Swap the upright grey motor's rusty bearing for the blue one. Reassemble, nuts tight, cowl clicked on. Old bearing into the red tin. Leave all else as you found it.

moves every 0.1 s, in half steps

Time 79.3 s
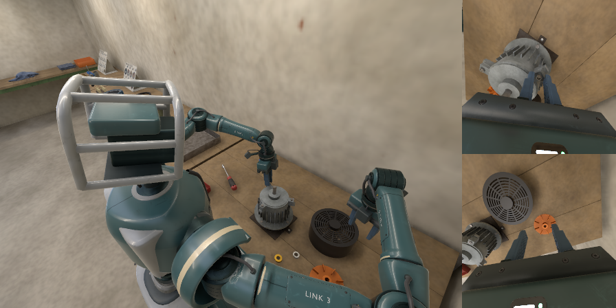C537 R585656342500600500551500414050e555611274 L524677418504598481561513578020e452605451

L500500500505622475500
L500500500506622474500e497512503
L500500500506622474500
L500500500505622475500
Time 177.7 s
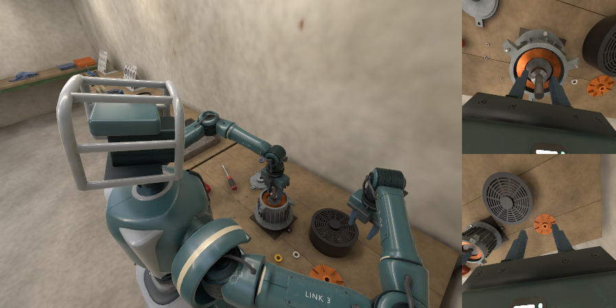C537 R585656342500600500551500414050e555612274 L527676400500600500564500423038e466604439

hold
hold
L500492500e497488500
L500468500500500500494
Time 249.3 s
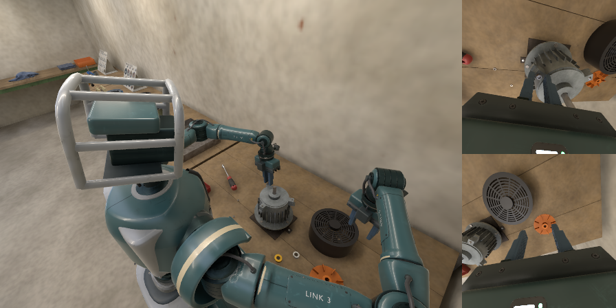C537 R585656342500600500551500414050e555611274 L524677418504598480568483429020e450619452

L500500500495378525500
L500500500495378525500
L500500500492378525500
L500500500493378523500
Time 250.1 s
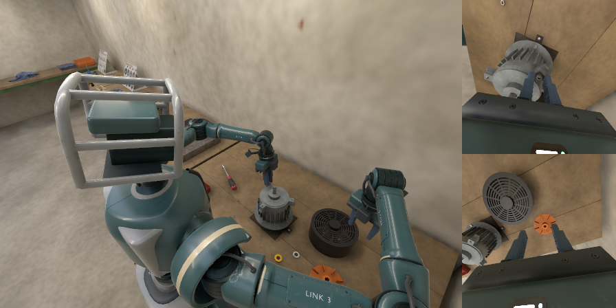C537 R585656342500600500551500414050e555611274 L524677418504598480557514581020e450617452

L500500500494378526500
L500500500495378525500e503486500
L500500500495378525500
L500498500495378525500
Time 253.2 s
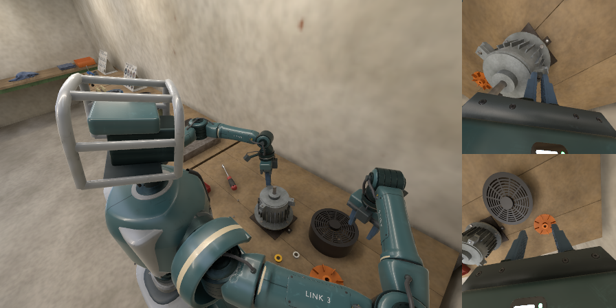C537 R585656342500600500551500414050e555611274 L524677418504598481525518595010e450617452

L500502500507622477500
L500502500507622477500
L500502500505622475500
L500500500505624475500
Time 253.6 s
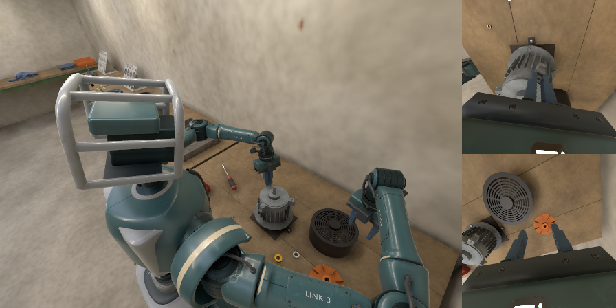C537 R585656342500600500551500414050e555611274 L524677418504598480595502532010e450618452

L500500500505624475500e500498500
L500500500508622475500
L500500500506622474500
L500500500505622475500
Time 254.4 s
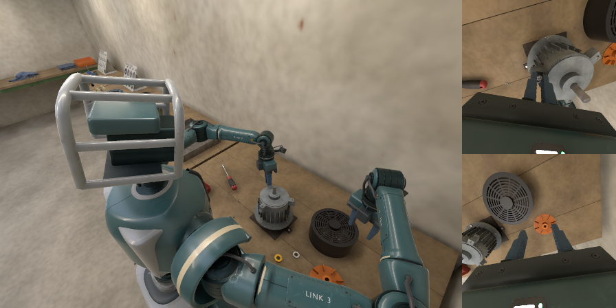C537 R585656342500600500551500414050e555611274 L524677418504598480512480403010e451620452

hold
hold
L500502500500500500500
hold
L500500500499494502510
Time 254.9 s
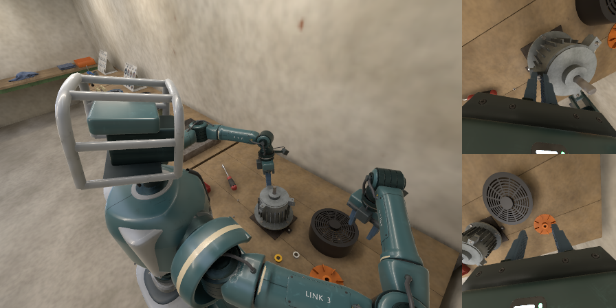C537 R585656342500600500551500414050e555611274 L524677418504598480499480402010e450620452

L500500500498466509500
L500498500496432515500
L500496500496402520500
L500498500495386522500
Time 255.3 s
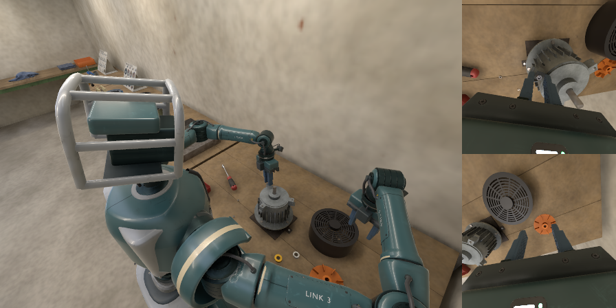C537 R585656342500600500551500414050e555611274 L524677418503598480551481416020e451620452

L498500499493380523500
L500500500493378523500e497488503
L500500500494378526500
L500498500494378526500
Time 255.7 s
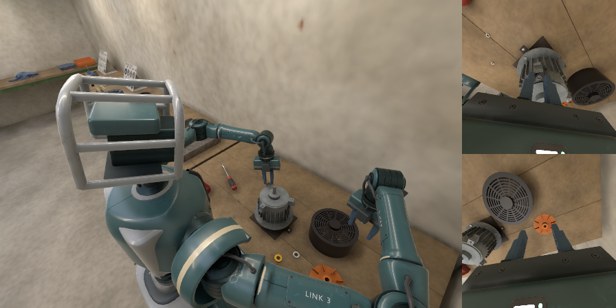C537 R585656342500600500551500414050e555612274 L524677418504598480599494486020e450618452

L500500500492378525500
L500500500493378523500
L500500500495378525500
L500500500495378525500
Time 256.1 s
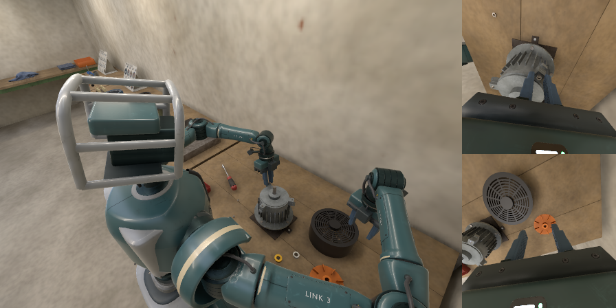C537 R585656342500600500551500414050e555612274 L524677418504598481581508559020e451617452

L500500500495378525500
L500500500493378523500
L500500500493378523500
L500500500494378526500
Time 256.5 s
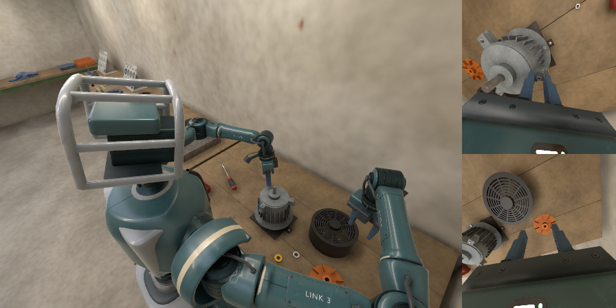C537 R585656342500600500551500414050e555612274 L524677418504598481493519598020e451616452

L500500500494378526500
L500500500495378525500
L500500500495378525500e500488500
L500500500493378523500
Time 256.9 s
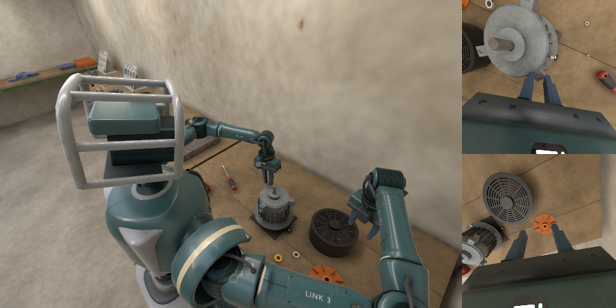C537 R585656342500600500551500414050e555611274 L524677418503598481418514556020e451615452

L500502500493376523500
L500502500495376525500
L500502500494378526500
L500502500493386523500
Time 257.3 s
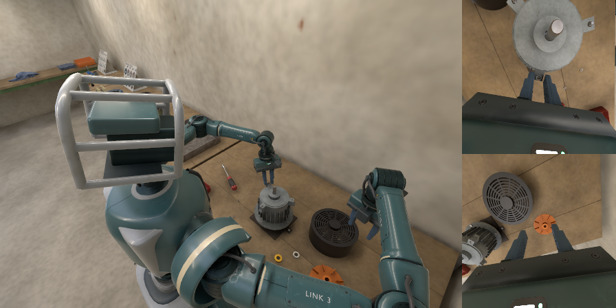C537 R585656342500600500551500414050e555611274 L524677418503598481402500482020e451613452

L498500499496426515500
hold
L500500500
L502500501500500500500
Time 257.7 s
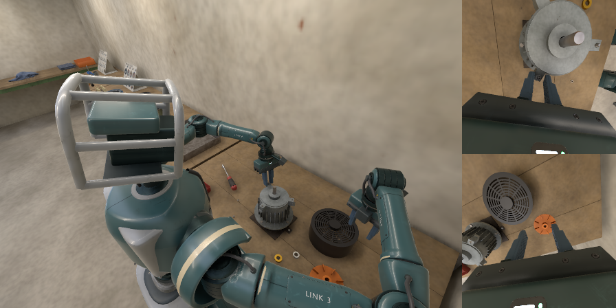C537 R585656342500600500551500414050e555611274 L524677418503598481413493452020e451613452

L500500500500502500489
L500500500500516497500
L500500500501538493500
L498500499504570485500
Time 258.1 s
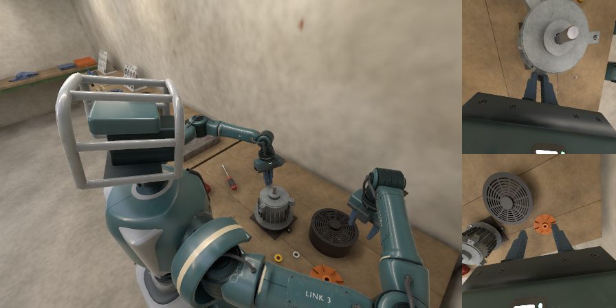C537 R585656342500600500551500414050e555611274 L524677418503598480405497468010e451613452

L498500499507598480500
L498500499505612478497e500500500
L498500499505616478507
L498500499507616477500
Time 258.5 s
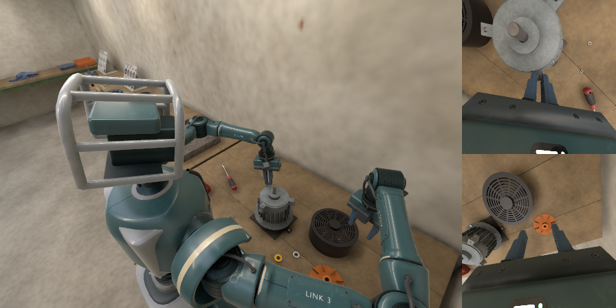C537 R585656342500600500551500414050e555612274 L524677418503598481412512545010e451614452

L498500499505616475500
L500502500504616477500
L500502500505616478500
L500502500507616477500
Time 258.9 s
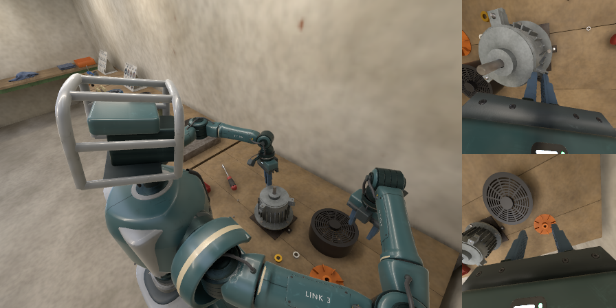C537 R585656342500600500551500414050e555611274 L524677418503598481477519595010e451616452

L500502500505616475500
L500502500505616475500
L500502500507616477500
L500502500507616477500
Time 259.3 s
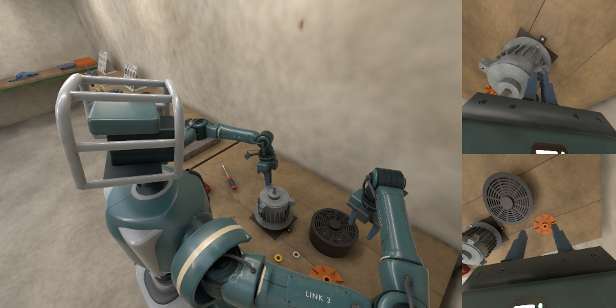C537 R585656342500600500551500414050e555611274 L524677418504598481558513581010e451617452

L500502500507616477500
L500502500504616477500
L500500500505616478500e500496500
L500500500507616477500
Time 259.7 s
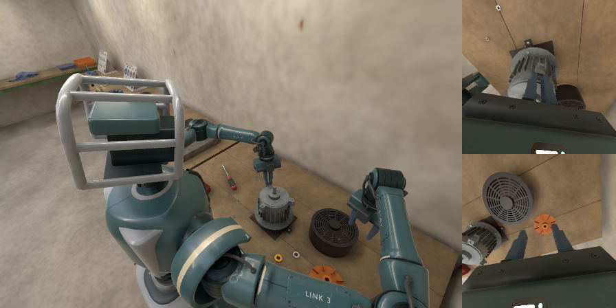C537 R585656342500600500551500414050e555612274 L524677418504598480599498511010e450618452

L500500500507616477500
L498500499505616475500
L498500499507616477500
L498500499507616477500
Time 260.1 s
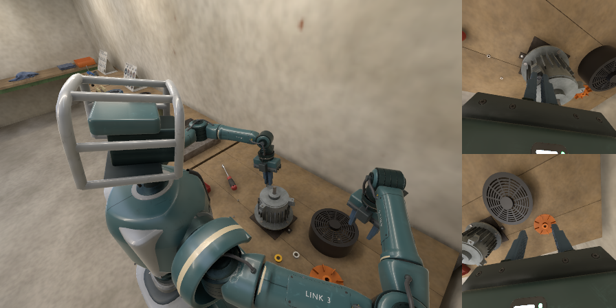C537 R585656342500600500551500414050e555612274 L524677418504598481574484435010e450619452

L500502500505616478500
L500502500505616478500
L500502500505610478500
L500502500504570485500
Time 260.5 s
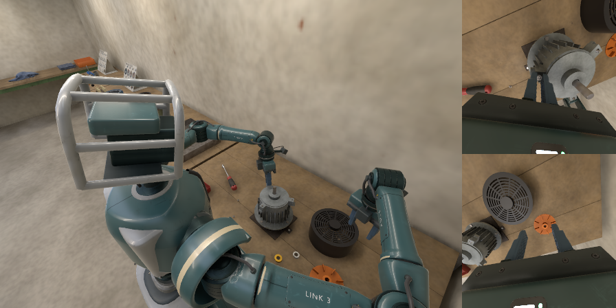C537 R585656342500600500551500414050e555612274 L524677418503598480510480403010e451620452

L500502500502528494500
hold
hold
L500500500496464507510
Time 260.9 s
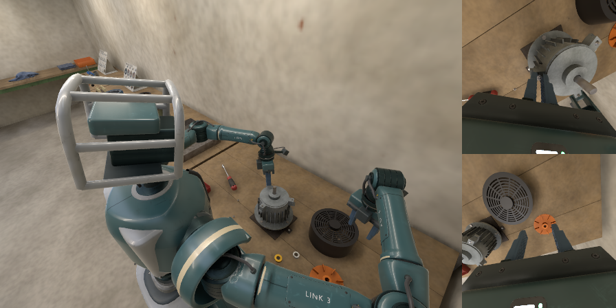C537 R585656342500600500551500414050e555612274 L524677418504598481499481402011e451620452

L500498500496428515500
L500498500495400519500
L500498500495386522500
L500498500494378526500e503488500
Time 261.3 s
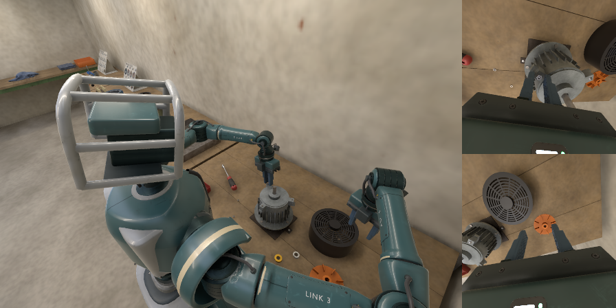C537 R585656342500600500551500414050e555612274 L524677418504598480568483429020e450620452

L500498500492378525500
L500500500493378523500
L500500500495378525500
L500500500494378526500
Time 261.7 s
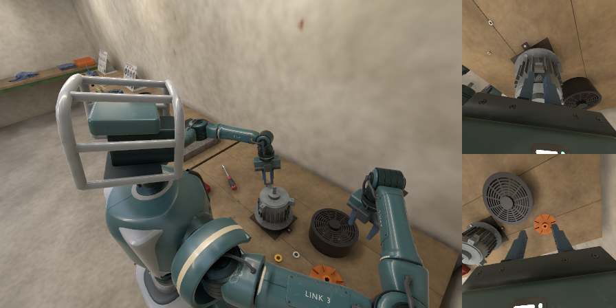C537 R585656342500600500551500414050e555612274 L524677418504598481600495497020e450618452

L500500500492378525500
L500500500493378523500
L500500500495378525500
L500500500495378525500
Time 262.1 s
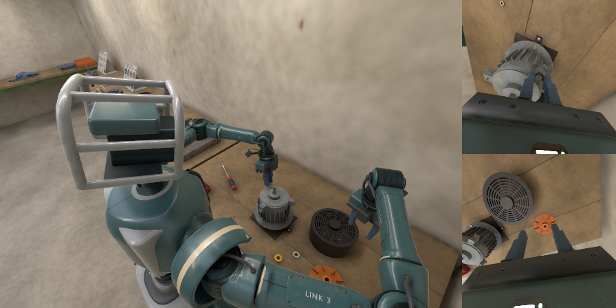C537 R585656342500600500551500414050e555612274 L524677418504598481557514581020e451617452

L500500500493378523500
L500500500493378523500
L500500500494378526500e504490498
L500500500494378526500
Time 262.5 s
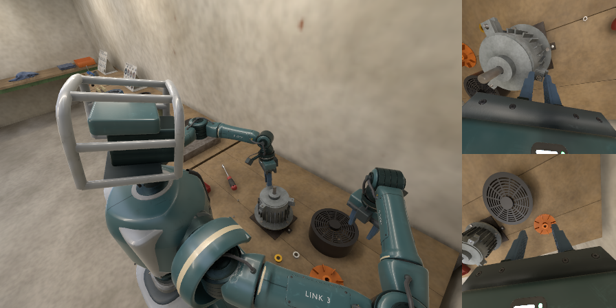C537 R585656342500600500551500414050e555612274 L524677418503598481472519594020e451616452

L500500500495378525500
L500500500495378525500
L500500500493378523500
L500502500493376523500
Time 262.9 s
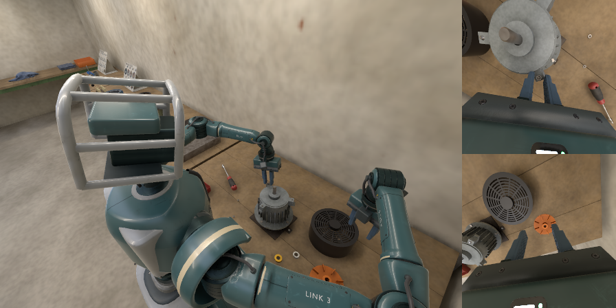C537 R585656342500600500551500414050e555612274 L524677418504598481408511537020e451615452

L500502500494376526500
L500502500494378526500e504484498
L500500500493386523500
L500500500496426515500
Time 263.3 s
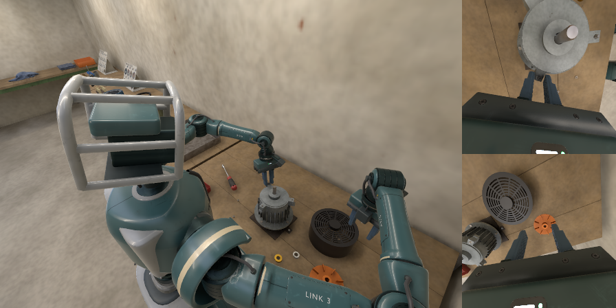C537 R585656342500600500551500414050e555612274 L524677418504598480410494457020e451612452

hold
hold
hold
L500500500502524494489
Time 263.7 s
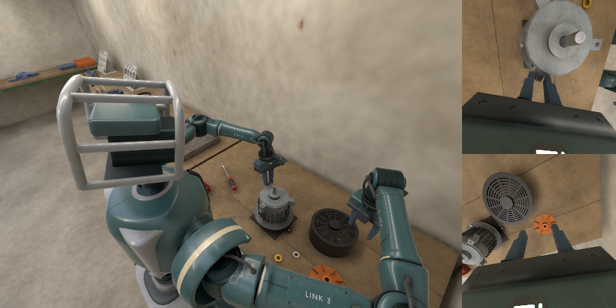C537 R585656342500600500551500414050e555612274 L524677418503598480412493452020e451612452

L500500500503554490500
L498500499504586483500
L498500499505608478500
L500500500507618477500
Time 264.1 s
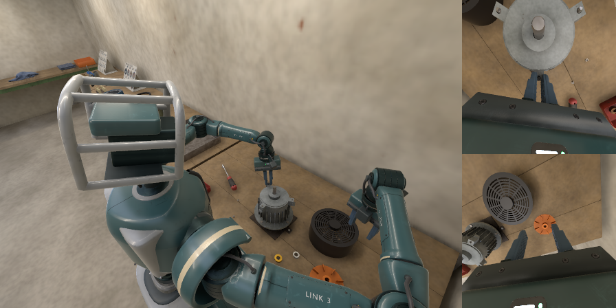C537 R585656342500600500551500414050e555612274 L524677418504598481402507516010e451614452

L500500500507622477497
L500500500505622475507
L500500500506622474500
L500500500506622474500
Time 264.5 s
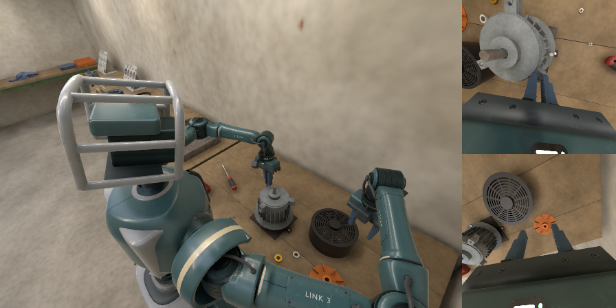C537 R585656342500600500551500414050e555612274 L524677418504598481451518585010e451616452

L500500500505622475500
L500500500505622475500
L500502500505622475500e500500500
L500502500506622474500
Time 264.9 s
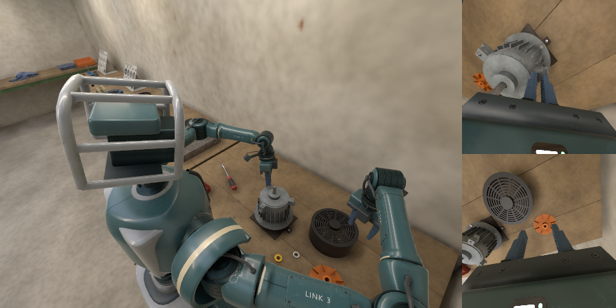C537 R585656342500600500551500414050e555612274 L524677418504598481537517591010e451617452

L500502500506622474500
L500502500505622475500
L500502500507624477500
L500502500507624477500
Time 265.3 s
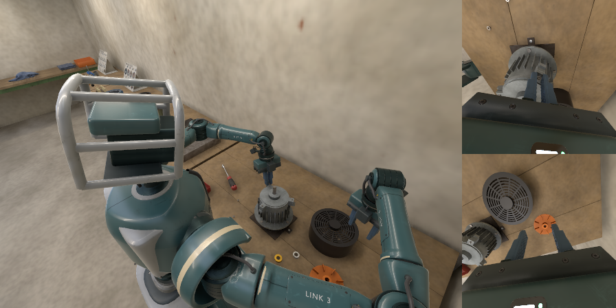C537 R585656342500600500551500414050e555612274 L524677418504598480596502529010e450618452

L500500500508622475500
L500500500506622474500
L498500499505622475500
L498500499507622477500
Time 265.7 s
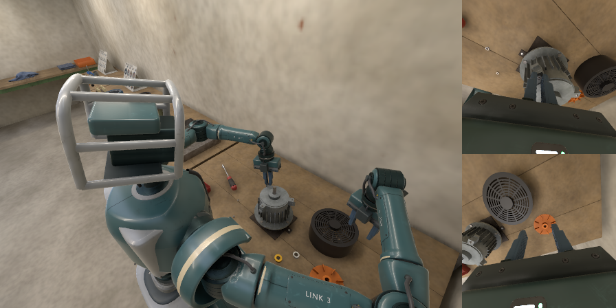C537 R585656342500600500551500414050e555612274 L524677418504598480582486445010e450619452

L498500499505614478500
L500500500504574485500
L500500500501530493500
hold
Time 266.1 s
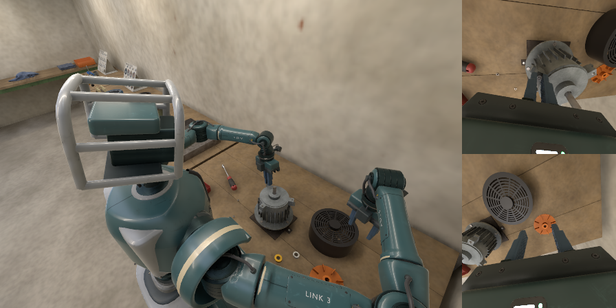C537 R585656342500600500551500414050e555612274 L524677418504598480549481415010e450620452

hold
L500500500500500500510
L500502500500500500508
hold
